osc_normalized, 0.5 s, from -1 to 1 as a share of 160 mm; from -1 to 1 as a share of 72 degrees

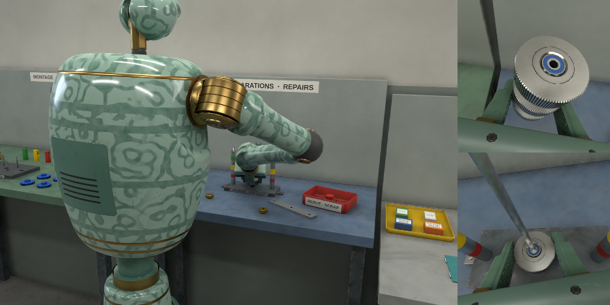R 586 -61 894, 72 27 -64, 35 -94 0, 49. L 581 313 1055, 77 5 -64, 6 -100 0, 49. Base. Camera -736 -712 1372, 84 48 -25, 50 -87 1

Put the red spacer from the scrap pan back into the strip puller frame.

[-0.030, -0.015, 0.051, -0.004, 0.003, 0.000, -0.31, 0.000, 0.000, 0.000, 0.000, 0.000, 0.000, 0.27, 0.000, 0.000, 0.000]
